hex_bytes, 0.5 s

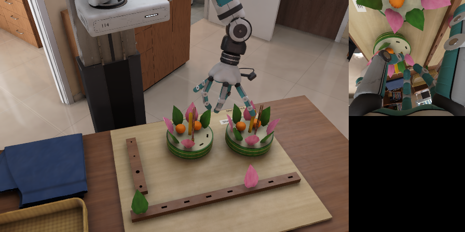R 135 629 753, -22 92 -32, -59 -39 -71, 31, tips 0 -23 147, 113 -37 129, 14 19 147, -14 19 146, -112 -37 130. Base. Camera 818, 0 67 75, 100 1 0

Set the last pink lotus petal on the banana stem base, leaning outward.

C0492A87F8A49FD43BCD2800800800800800800800800800800800800800800800800800800
